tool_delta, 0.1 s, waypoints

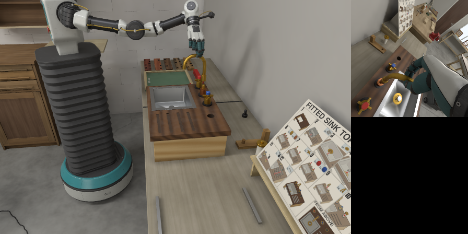R 117 401 1225, 0 100 -1, 20 -1 -98, 11, tips 15 34 124, 24 60 125, 8 61 125, -10 43 56, -22 42 51. Base. Camera 786, 0 54 84, 100 -1 0

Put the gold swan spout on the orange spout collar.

R501499516499502504489t502527488i498486494m497483491r500499500l500500500 B500500500
